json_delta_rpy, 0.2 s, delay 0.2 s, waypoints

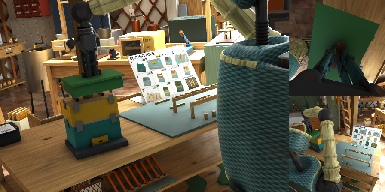R 607 347 343, 0 0 -100, 98 -20 0, 16. Base. Camera -737 1054 654, 78 -56 -28, -60 -79 -10

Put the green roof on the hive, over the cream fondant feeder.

{"arm": {"position": {"x": 73.0, "y": -11.3, "z": -20.0}, "rotation": {"roll": 0.1, "pitch": -0.1, "yaw": 0.0}, "grip": 0.00}, "base": {"forward": -0.1, "left": 0.1, "turn_left": 0.0}}
